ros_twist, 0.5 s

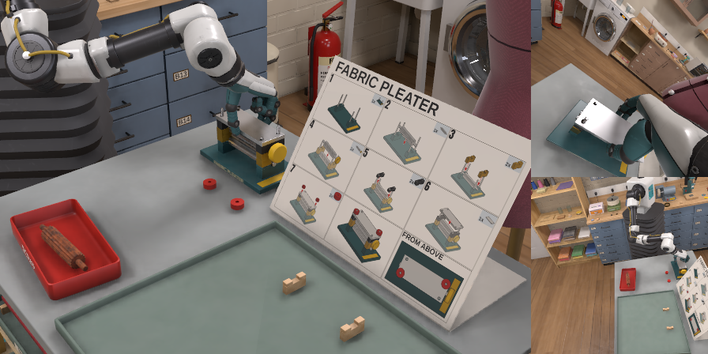R 483 -375 96, -1 1 -100, 82 57 0, 50, tips 14 14 124, 23 79 125, 6 79 125, -10 43 56, -22 42 51. Base. Camera 434 -1702 786, 5 85 -52, 100 -6 0

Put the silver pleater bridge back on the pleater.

twist: {linear: {x: -0.001, y: 0.000, z: 0.042}, angular: {x: 0.00, y: 0.00, z: 0.00}}
gripper: {position: 0.074}
thumb: {thumb_x: -0.002, thumb_y: -0.065, thumb_z: 0.004}
index: {index_x: 0.001, index_y: 0.045, index_z: 0.002}
middle: {middle_x: 0.000, middle_y: 0.045, middle_z: 0.004}
ring: {ring_x: 0.000, ring_y: -0.001, ring_z: 0.008}
little: {little_x: -0.001, little_y: -0.002, little_z: 0.006}
cmd_vel: {linear: {x: 0.000, y: 0.000}, angular: {z: 0.000}}
